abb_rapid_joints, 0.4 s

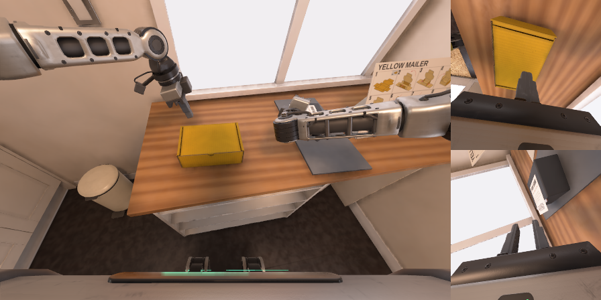R joints 86 38 -116 105 8 -93 30, 569 -264 975, 82 -50 -29, -24 16 -96, 26. L joints 100 32 -107 81 110 -69 -40, 525 122 984, 2 -24 -97, 100 10 0, 0. Torso joints 442. Base. Head 0 52. Camera 115 0 1308, 62 0 -79, 0 -100 0
T_ROB_R: MoveAbsJ [85.5,38.5,-115.9,104.8,8.4,-92.6,29.6], vmax, fine, tool0;
T_ROB_R: g_MoveTo 26.3;
T_ROB_L: MoveAbsJ [100.0,32.0,-107.4,80.7,109.5,-68.8,-40.5], vmax, fine, tool0;
T_ROB_L: g_MoveTo 0.0;
Set_torso [442.0];
Set_base [0.0,0.0,0.0];
Set_head [0.0,52.0];

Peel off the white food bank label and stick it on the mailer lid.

T_ROB_R: MoveAbsJ [79.9,26.9,-117.2,84.8,0.8,-97.2,32.9], vmax, fine, tool0;
T_ROB_L: MoveAbsJ [100.0,32.0,-107.4,80.8,109.5,-68.8,-40.4], vmax, fine, tool0;
